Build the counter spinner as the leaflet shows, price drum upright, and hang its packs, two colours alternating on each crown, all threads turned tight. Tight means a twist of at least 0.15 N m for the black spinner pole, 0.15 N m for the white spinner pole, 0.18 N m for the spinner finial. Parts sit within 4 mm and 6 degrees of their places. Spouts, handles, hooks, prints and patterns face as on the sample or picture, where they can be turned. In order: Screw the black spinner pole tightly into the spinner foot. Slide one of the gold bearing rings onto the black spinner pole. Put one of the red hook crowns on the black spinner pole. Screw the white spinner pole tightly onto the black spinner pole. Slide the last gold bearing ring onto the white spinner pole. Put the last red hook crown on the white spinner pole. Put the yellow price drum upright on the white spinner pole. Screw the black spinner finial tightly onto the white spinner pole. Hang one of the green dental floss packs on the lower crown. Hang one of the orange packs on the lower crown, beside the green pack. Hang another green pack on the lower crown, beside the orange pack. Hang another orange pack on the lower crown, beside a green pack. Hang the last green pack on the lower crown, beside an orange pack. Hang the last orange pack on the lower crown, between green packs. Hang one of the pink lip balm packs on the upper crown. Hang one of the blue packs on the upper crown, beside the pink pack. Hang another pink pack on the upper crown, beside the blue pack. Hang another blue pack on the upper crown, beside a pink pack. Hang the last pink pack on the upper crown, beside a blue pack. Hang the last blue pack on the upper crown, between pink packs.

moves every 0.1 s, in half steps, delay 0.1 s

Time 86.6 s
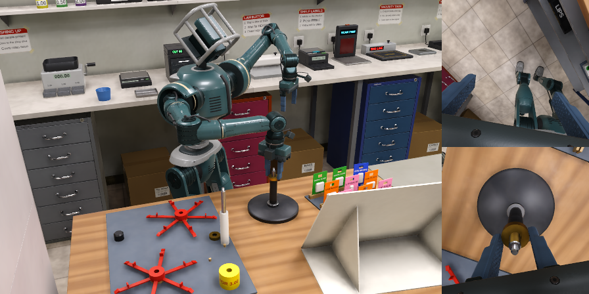C526 R539699588500600500581500442040e465645572 L569678713499600500446500416110e557605785

hold
R500482500
R500456500
R486440496500498500500
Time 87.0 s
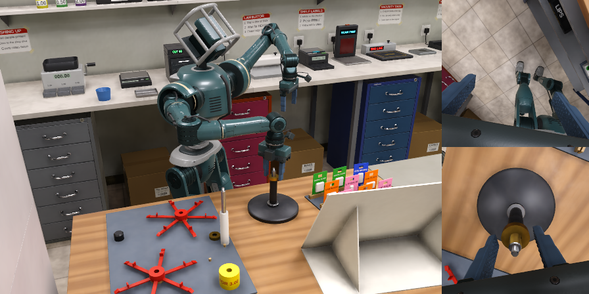C526 R539698588500600500581500442051e465645572 L569678713499600500446500416110e557605785

R463440489500490500500
R436464481500482500504
R414502476500476500500
R403530475500474500503
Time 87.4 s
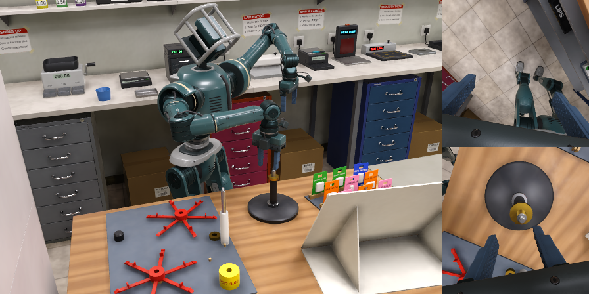C526 R531687586500600500585500448054e458641571 L569678713499600500446500416110e557605785

R399538474502472500500
R398536476502472500500
R396536478500474502500
R398534480500474500504
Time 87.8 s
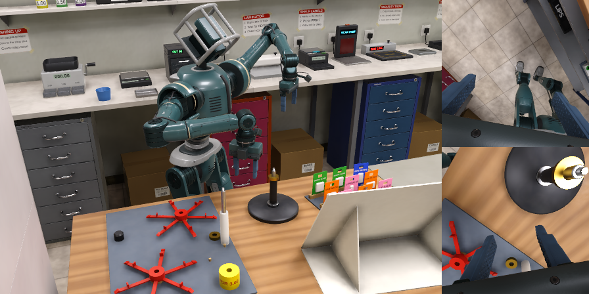C526 R510694580501600500594500466057e435646571 L569678713499600500446500416110e557605785

R398534480500474500500
R397534482500474500500
R395534484502474502500
R395534486502474502503
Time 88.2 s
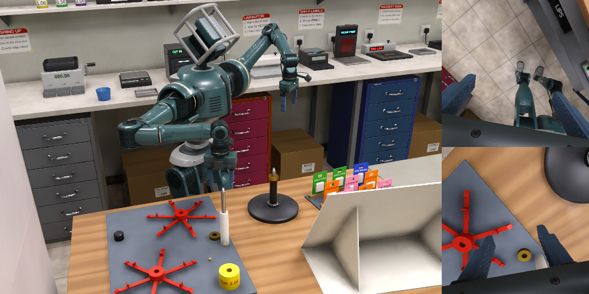C526 R488702576501600500599499485061e412648578 L569678713499600500446500416110e557605785

R395536488500474500500e408504564
R396534490500474500500e414506571 Le498496498
R400532492500474500500
R418534495500480500500
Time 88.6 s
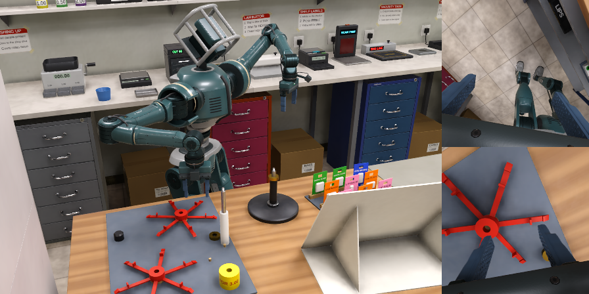C526 R465709573500600500600500504064e392649591 L569678713499600500446500416110e557605785

R446540497500488500500
R476532497500494500500
R492516499
hold
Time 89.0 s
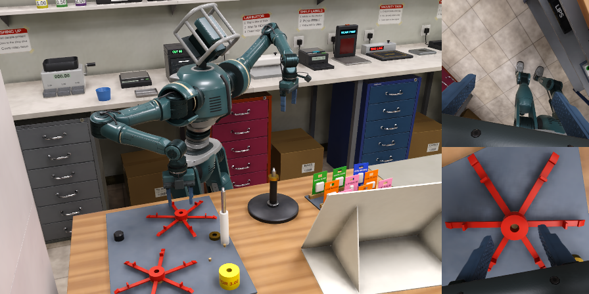C526 R453717572501600500599499514064e384648601 L569678713499600500446500416110e557604785

R500500500500500502500
hold
hold
R500516498
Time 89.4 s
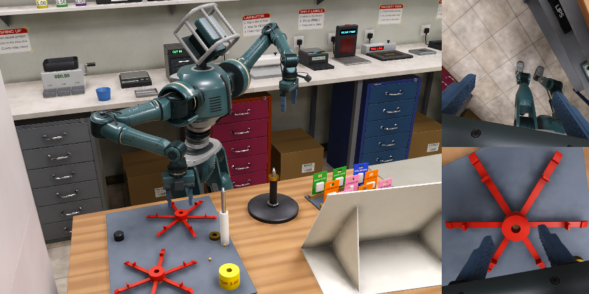C526 R453717572500600500599500515064e384648600 L569678713499600500446500416110e557604785

R501532496500498500500
R501542496
R501542496
R500532498e503506492
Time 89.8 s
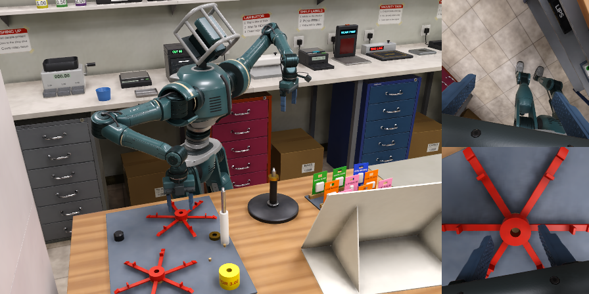C526 R453723572500600500599500516064e386647598 L569678713499600500446500416110e557604785

R500522500
R500510500
hold
hold
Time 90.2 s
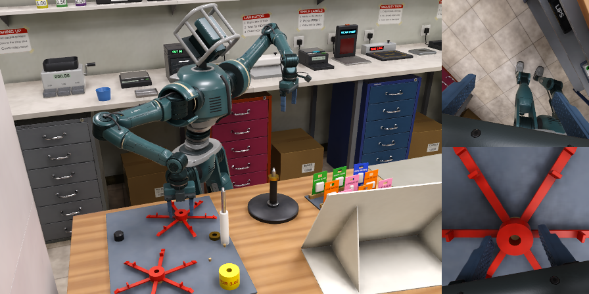C526 R453728571500600500599500516064e387648597 L569678713499600500446500416110e557604785

R500500500500500500460
R500500500500500500460
R500500500500500500460
R500500500500500500460
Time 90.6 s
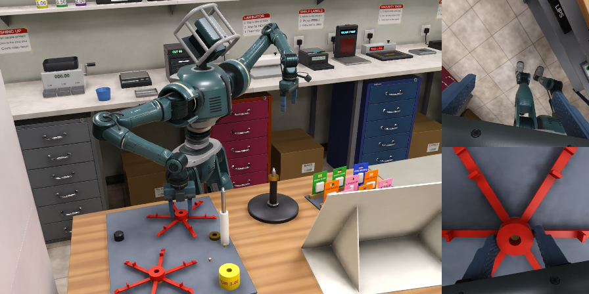C526 R453728571500600500599500515054e387648597 L569678713499600500446500416110e557604785

R500500500500500500460
R500500500500500500490
R500500500500500500490
R500500500500500500490
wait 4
R500476500
R504452501
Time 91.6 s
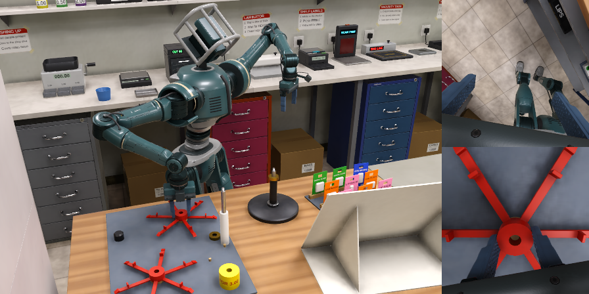C526 R453728571500600500599500515045e387648597 L569678713499600500446500416110e557604785

R526442504500492500500
R550442505500484500500
R574446504500476500500
R586450506500472500500
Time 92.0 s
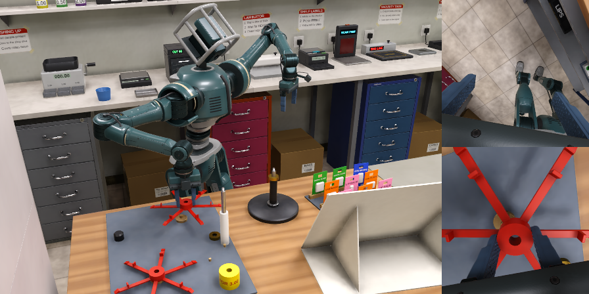C526 R460715572500600500597500523045e388648596 L569678713499600500446500416110e557604785

R592452508500472500500
R593450511500472498500
R591452512502472498500
R589452514502470500500
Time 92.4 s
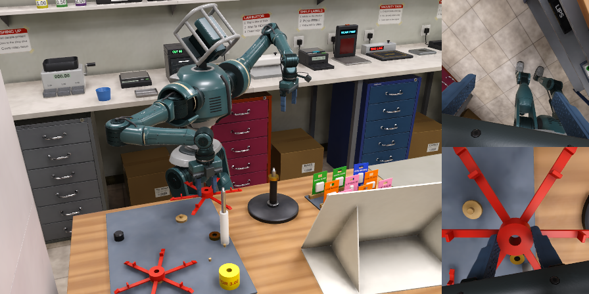C526 R479705574500600500590500543045e402648583 L569678713499600500446500416110e557604785

R591452516500470500500
R590452518498472500500e591482466
R588452520500472500500e591476472
R588452522500470498500
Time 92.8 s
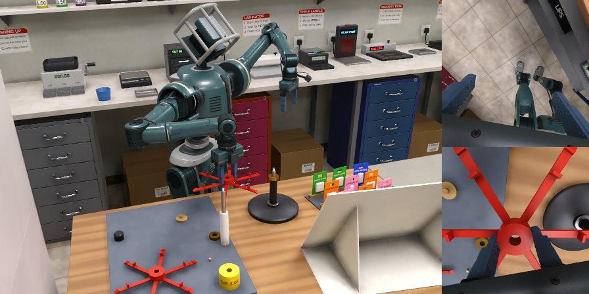C526 R499694578500600500579500562045e421647574 L569677713499600500446500416110e557604785

R586452524500470498500
R588448524500470500500
R587448526500470500500
R585450528500470500500
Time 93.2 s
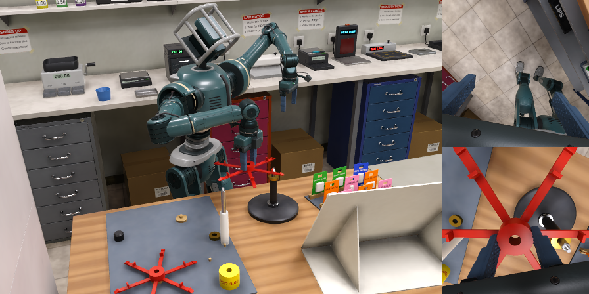C526 R517684583499600500563500578045e442642570 L569678713499600500446500416110e557604785

R583450527500470498500
R575454526500472498500
R554480519500480498500
R531506510500488500500
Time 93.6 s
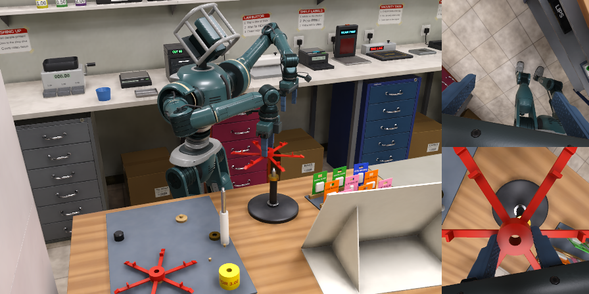C526 R534674589500600500545500590045e461637572 L569678713499600500446500416110e557604785

R512512504
hold
hold
R505524495
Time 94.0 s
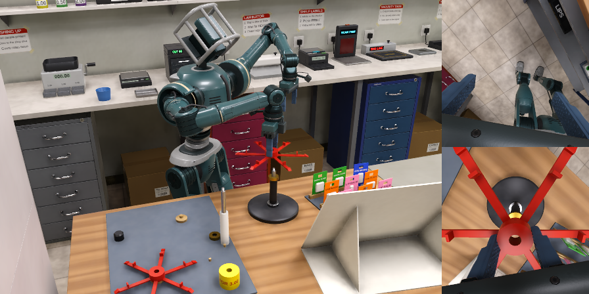C526 R537675590500600500542500591045e465637573 L569678713499600500446500416110e557604785

R511548491e500514498
R511556491e500516498
R509550493e500518498
R505538497e498516498
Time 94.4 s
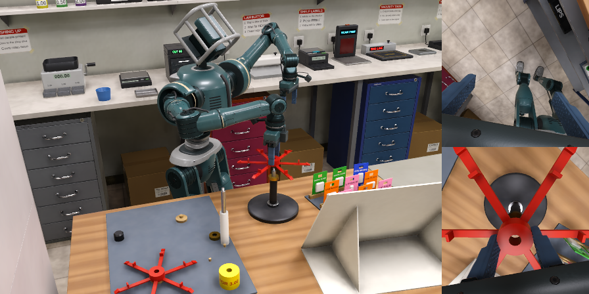C526 R539685589500600501542500591045e465639573 L569678713499600500446500416110e557604785

R500526498e498506500
R500520500e500504500
R500518502e500506500
Re502504500
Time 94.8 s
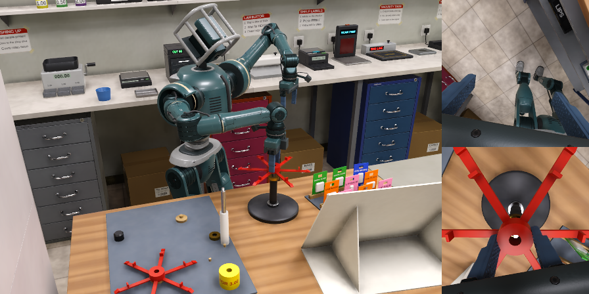C526 R539690588500600500542500591045e465642573 L569678713499600500446500416110e557604785

R500504500
hold
hold
R500512500
R500524500
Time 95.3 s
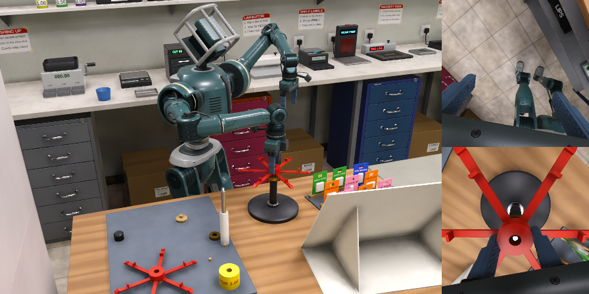C526 R539691588500600500542500591045e465642573 L569678713499600500446500416110e556605785

R498524500
R498516500
R500508500
hold
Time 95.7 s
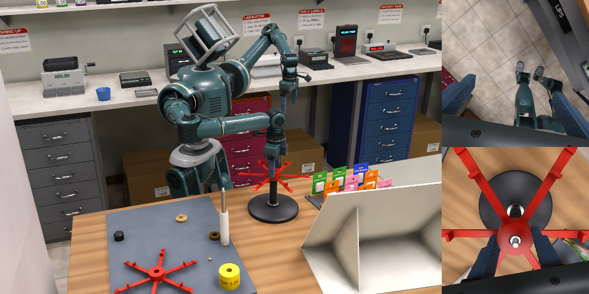C526 R539696588500600501542500591045e465644572 L569678713499600500446500416110e557605785

hold
R500504500500500500514
hold
hold
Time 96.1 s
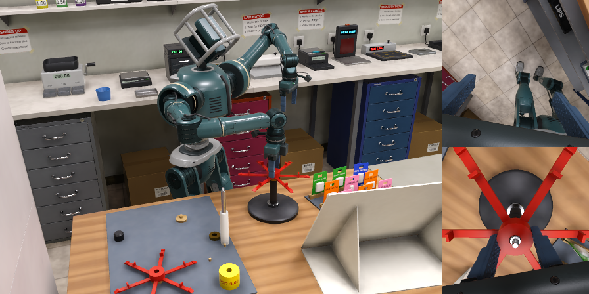C526 R539696588500600500542500591050e465644572 L569678713499600500446500416110e557605785

hold
R500496500
R500474500
R498450498500498500500
